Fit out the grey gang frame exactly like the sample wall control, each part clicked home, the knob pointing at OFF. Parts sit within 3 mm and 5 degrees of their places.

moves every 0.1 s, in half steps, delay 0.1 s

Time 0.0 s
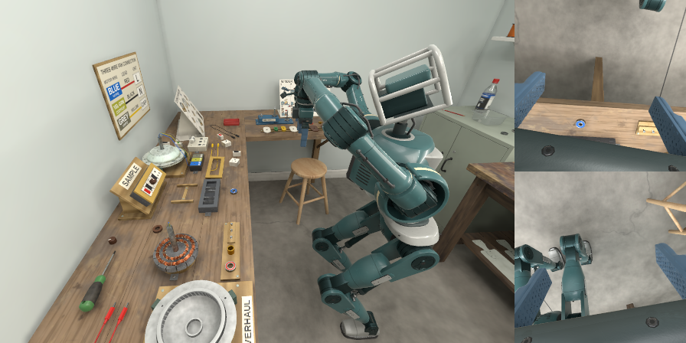C533 R552613528500600500508500600110e620568560 L545599457501600500491500400110e555557384

hold
R500494500 L500494500
R500482500e500482500 L500482500e500482500
R500466500e500464500 L500466500e500464500
R500454500e500454500 L500454500e500454500
R500446500e500452497 L500446500e501454502
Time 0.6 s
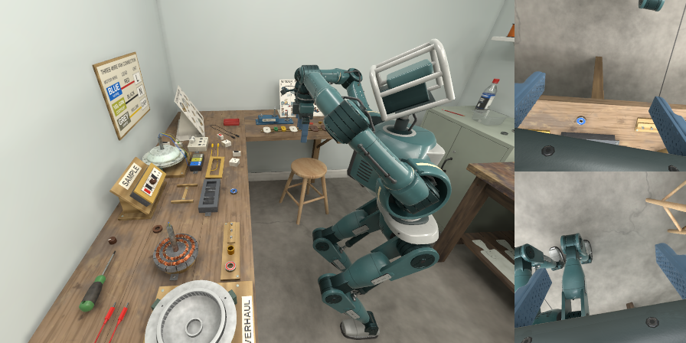C533 R552608528500600500508500600110e620564560 L545594457500600500491500400110e555553384

R500448500e500454497 L500450500e501456502
R500458500e500458500 L500458500e500458500
R500460500e500460500 L500460500e500458500
R500464500e498460501 L500462500e500460500
R500474500e500466503 L500474500e496464498
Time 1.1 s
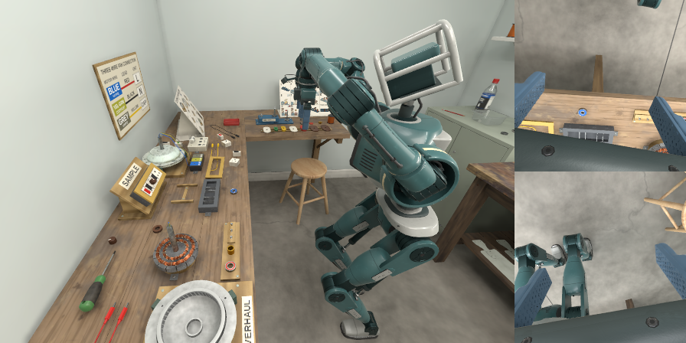C533 R552596528500600500508500600110e620552560 L545582457501600500491500400110e556541385

hold
hold
hold
hold
hold
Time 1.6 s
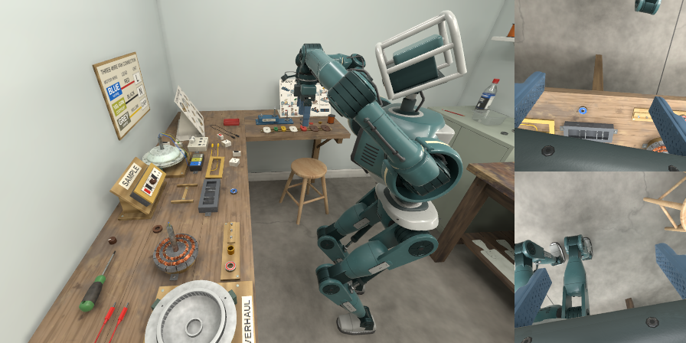C533 R552593528500600500508500600110e620548560 L545579457501600500491500400110e555537384

B501499498
B507497490
B515494477
B524490463
B532486451
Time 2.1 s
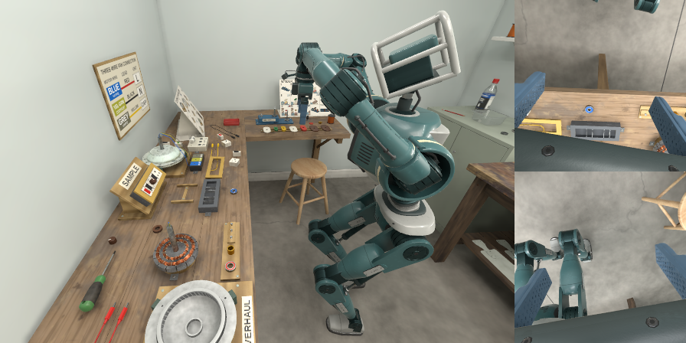C533 R553593531500600500511500599110e621548562 L543579461500600500488500401110e551537388

B538483441
B543480433
B546478427
B548477424
L501500502 B548478424
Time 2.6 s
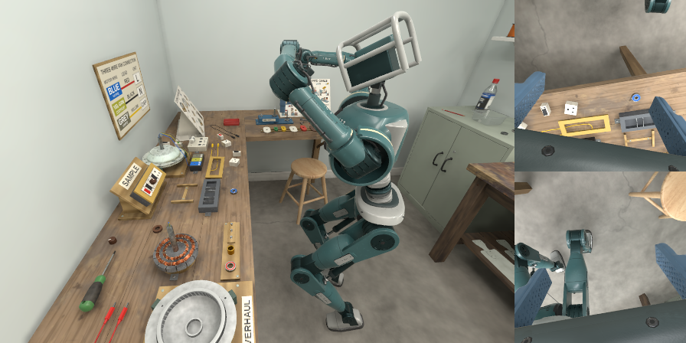C533 R558593562500600500535500594110e630548573 L531579497500600500464500407110e523537419

B546479427
B543480432
B538482440
B532485449
B525489460
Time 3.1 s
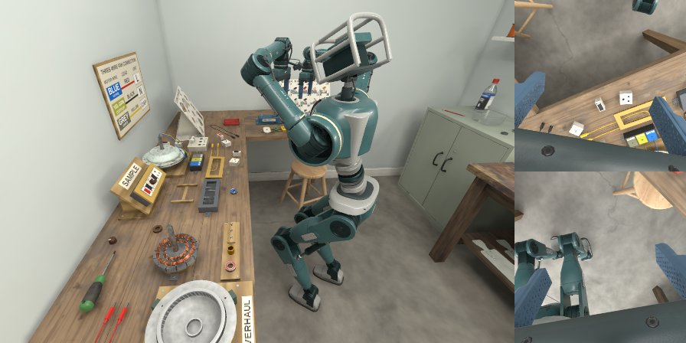C533 R570593590500600499558501582110e644548583 L528579534500600499442500419110e501537462

B517493474
B508497488
B505500492
B510503484
B521505470
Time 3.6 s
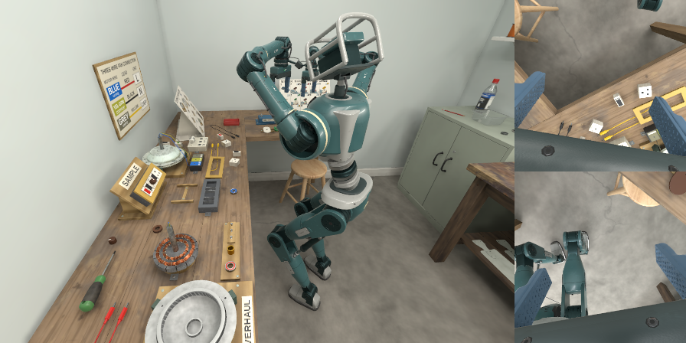C533 R575593597500600500564500577110e649548585 L529579544500600499436500424110e496537478

B531507457
B540507445
B545508436
B550509429
B553509425
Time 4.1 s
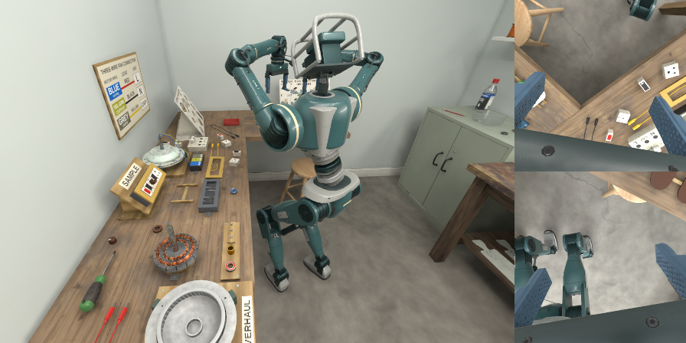C533 R582593607500600500577500564110e651548582 L526579563500600499422500437110e482537501

B554509424
B552509424
B549508429
B545508435
B538507445
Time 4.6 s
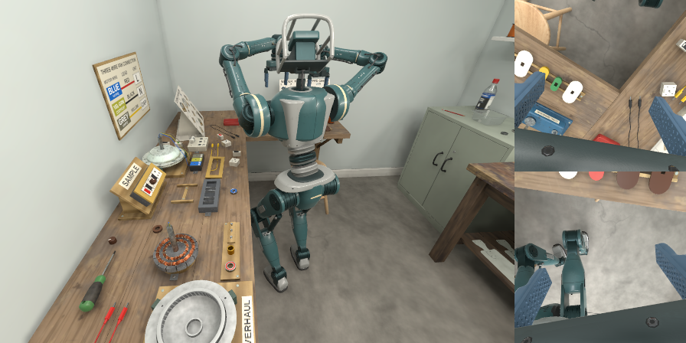C533 R594593619500600500591501540110e654548575 L528579592500600499408500461110e469537545

B530506456
B522504469
B512502482
hold
hold
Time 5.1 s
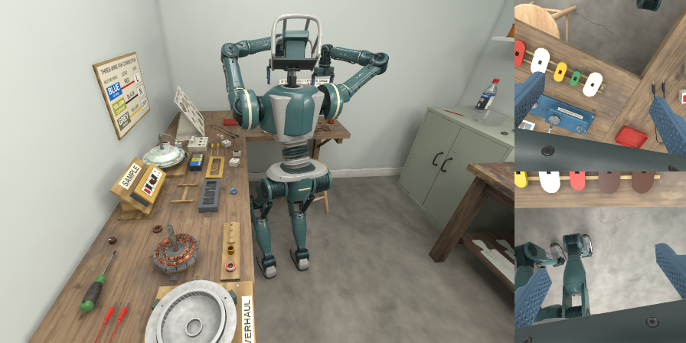C533 R601593624500600500596501529110e655548572 L532579605500600499404500472110e468537569

hold
hold
hold
hold
hold
L479508493500500500460
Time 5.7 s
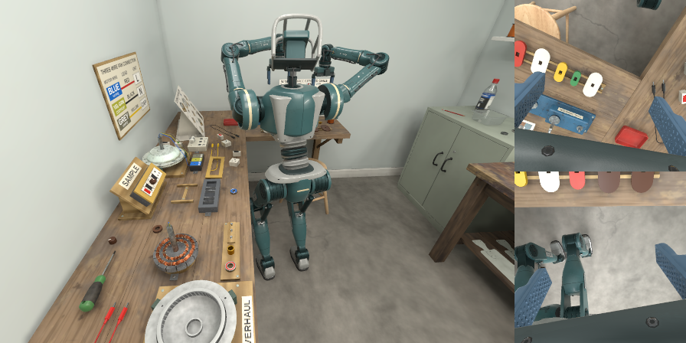C533 R601593623500600500596500529110e655548572 L533579605500600499404500472110e468537569

L455516485500500500460
L429522475500500500460
L411528469500500500460
L403532465500500500460e405518458
L400534465500500500460e407522451
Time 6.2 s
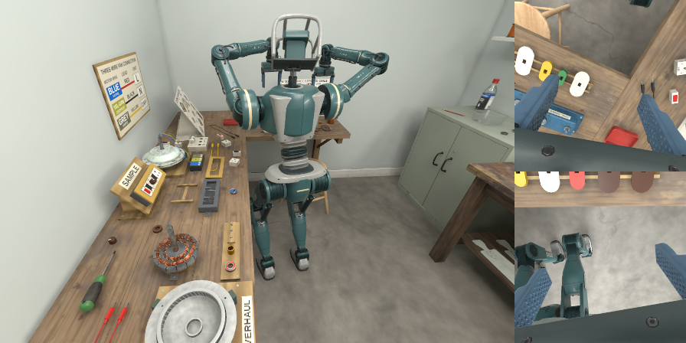C533 R601593623500600500596501529110e655548572 L522583601500600500404500472083e453539565

L400532465498500501466e411528446
L398534466e415536445
L397534465e417540438
L397534465e423544433
L399534463500496500500e431548427
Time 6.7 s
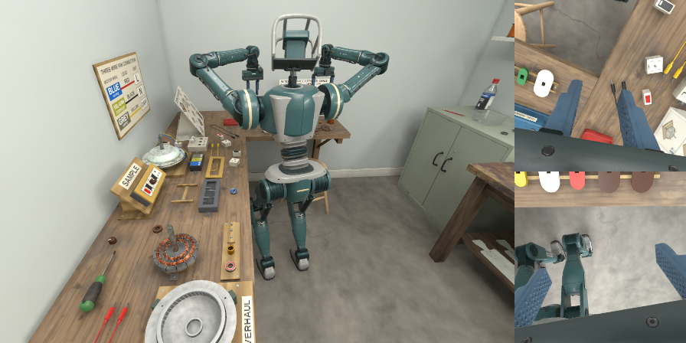C533 R601593623499600500596501529110e655548572 L492593591500600500404500472036e430547550

L400532465500490500500
L400532465500474503500
L400534465498458504500
L398534466500450503500
L397534465500448503500e471552413
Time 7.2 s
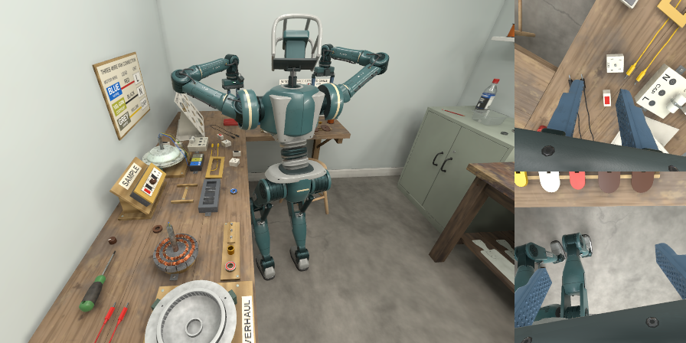C533 R601593623500600500596501529110e655548572 L465602581499600500410499456036e413562529

L400532465500448503500
L398532466500448503500
L398534466500448503500
L397534465500448503500
L397532465501448504500
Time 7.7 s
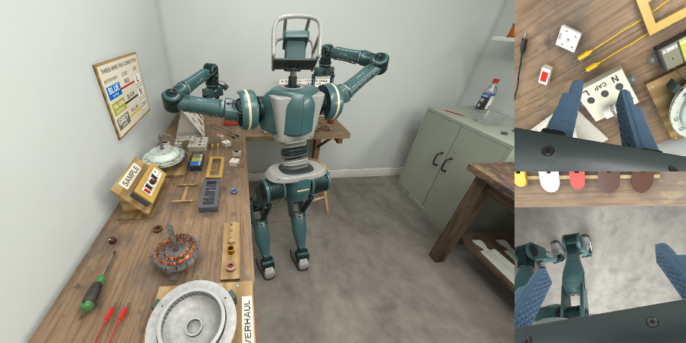C533 R601593623500600500596501529110e655548572 L438611571498600499441498419036e408577507

L398532466503448503500
L398532466503448503500
L395534469503448503500
L394536477501450504500
L396536489501450504500
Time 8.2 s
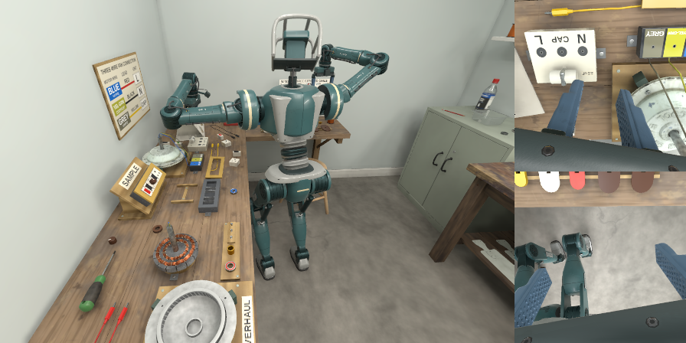C533 R601593623500600500596501529110e655548572 L411620562497600499485499401036e410589491

L403536504503454503500
L411536517503462503500
L420534528501478502500
L428532535501492502500
L447524533
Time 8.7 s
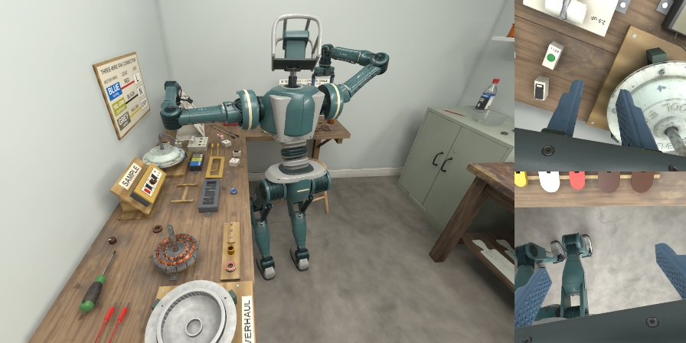C533 R601593623500600500596500529110e655548572 L387630563496600498521499402036e410589493

L464518526
L479508519
L490504510
hold
L498500501
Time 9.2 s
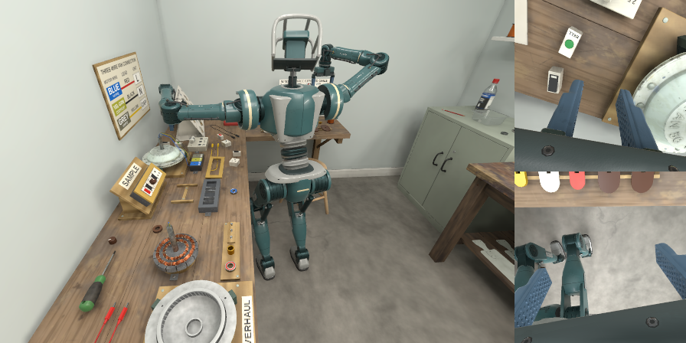C533 R601593623500600500596500529110e655548572 L378634568495600499521500402036e408586499

hold
hold
L480506501
L457514501
L437526507
L424534520
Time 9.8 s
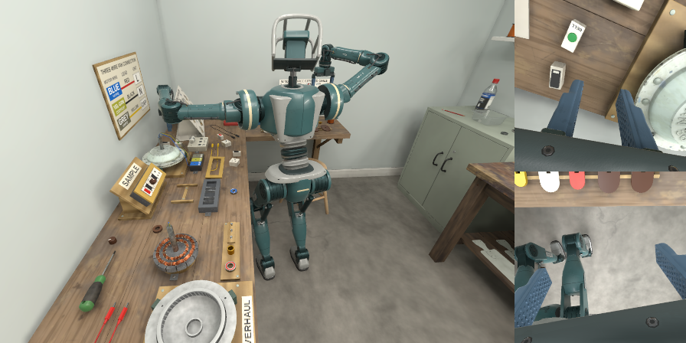C533 R601593623500600500596500529110e655548572 L375635568495600499521500402036e408586501

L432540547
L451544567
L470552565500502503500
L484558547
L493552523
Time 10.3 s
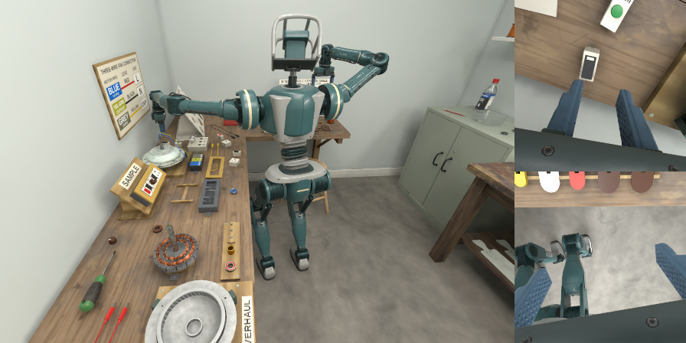C533 R601593623500600500596500529110e655548572 L359647580495600499521500402036e408584522

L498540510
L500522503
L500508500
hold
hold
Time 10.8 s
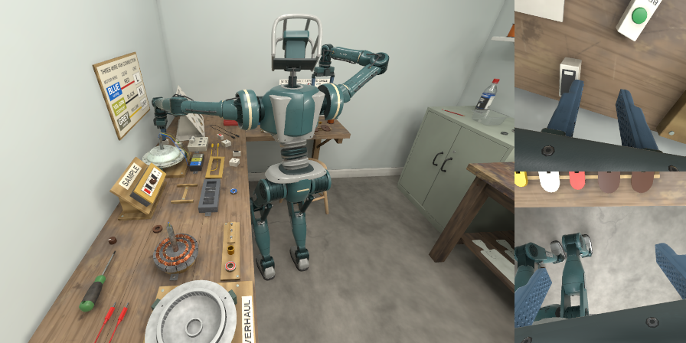C533 R601593623500600500596500529110e655548572 L358656583495600499520500402036e408587527

hold
L505492496503500500500
L509484492505498503505
L511480491509496505500
L509482495515492506508
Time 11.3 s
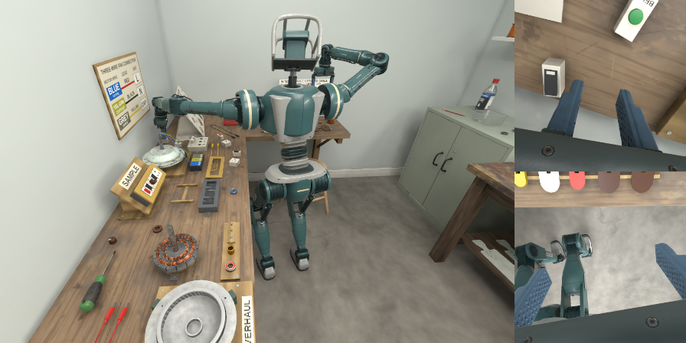C533 R601593623500600500596500529110e655548572 L359654582494600501521502402037e408587523

L506486498521480507500
L504488499525468508504
L501490502529460507500
L499492506534454504505
L499494508537450501500
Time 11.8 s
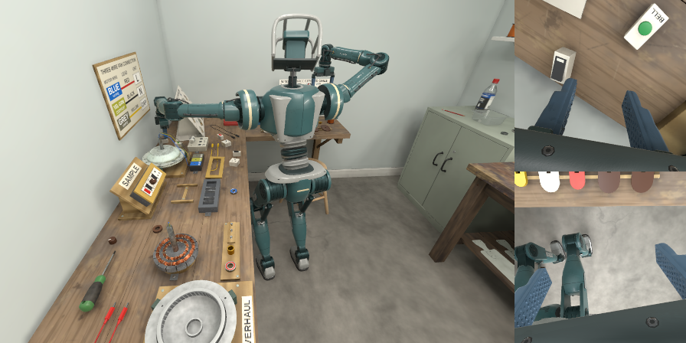C533 R601593623500600500596500529110e655548572 L360650582484597518541523411049e407587508

L498496510539448497504
L496500511542446495500
L494502512544446491505
L494504512543446486500
L493504513543448483504
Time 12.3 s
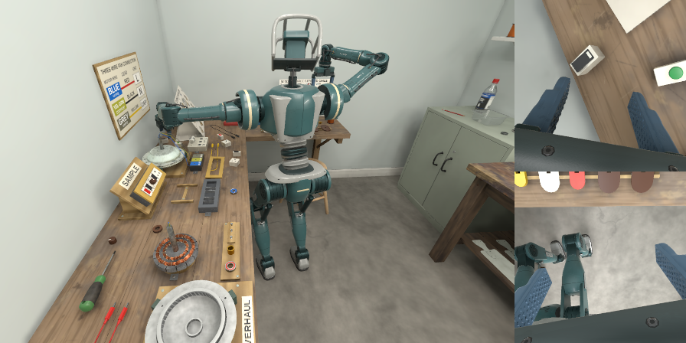C533 R601593623500600500596500529110e655548572 L359650584472587541575546453063e409589496

L491508515541450480500
L490508513541452477503
L493510513537454476500
L492510512530458473500
L492512512524462473500
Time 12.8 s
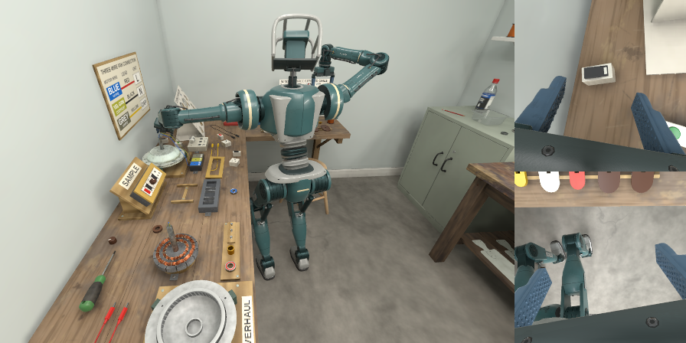C533 R601593623500600500596500529110e655548572 L357652588464575556592537509070e410590493

L493512511520464474500
L495510507517468476500
L495508504512476480500
L497504503507486487500
L500502503
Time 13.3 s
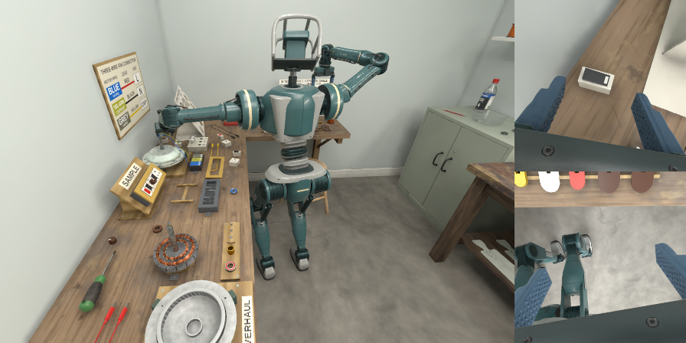C533 R601593623500600500596500529110e655548572 L355654590463573558590512542070e409590496

hold
L500500500
hold
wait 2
L498514507
L494528515
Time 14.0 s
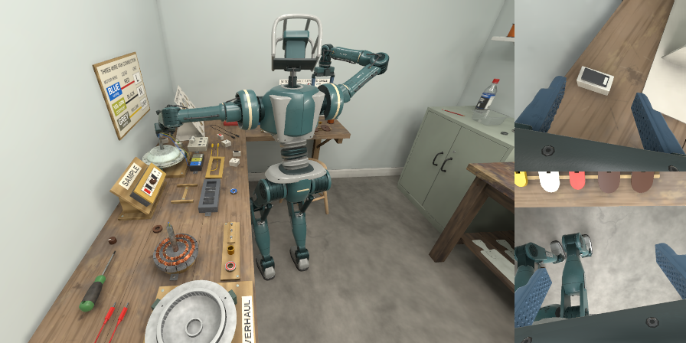C533 R601593623500600500596500529110e655548572 L355655591464573558589509544070e409590496

L492536519500498500500
L492534519
L492532519
L489528519
L491520515
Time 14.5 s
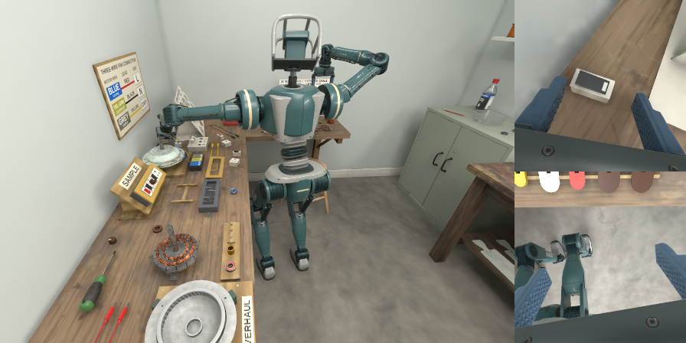C533 R601593623500600500596500529110e655548572 L354662595463573558589509545070e408591504

L493512511
L497506505
hold
L500500500
L500500500500500500463
